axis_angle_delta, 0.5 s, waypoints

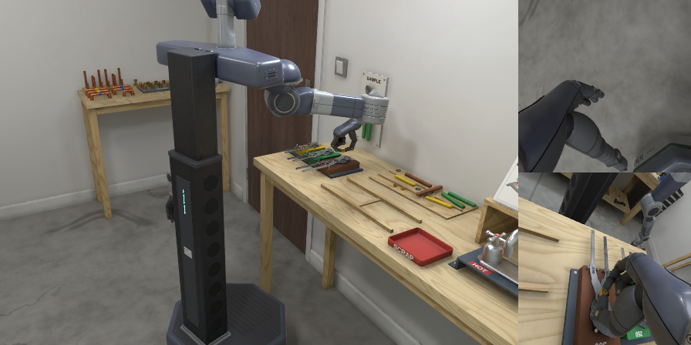R 462 -191 939, -1 0 -100, -78 63 1, 3, tips 18 34 106, 18 59 108, 6 45 63, -10 42 56, -22 42 51. L 108 468 496, -9 -47 -88, -15 -87 48, 96, tips 15 12 123, 21 -106 124, 4 -106 125, -13 -107 122, -28 -104 102. Base. Camera -948 -1185 1612, 63 66 -41, 72 -69 0

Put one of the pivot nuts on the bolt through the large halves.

right position: 0.3 3.1 -3.1; rotation: -0.03 -0.05 1.00 8.0; gripper: 0.0; thumb: -0.1 0.3 -0.1; index: 0.1 -0.6 -0.3; middle: 0.0 0.0 0.0; ring: 0.0 0.1 0.0; little: 0.0 0.0 0.0
left position: 0.0 0.0 0.0; rotation: -0.96 -0.26 0.14 0.1
base: 0.0 0.0 0.0
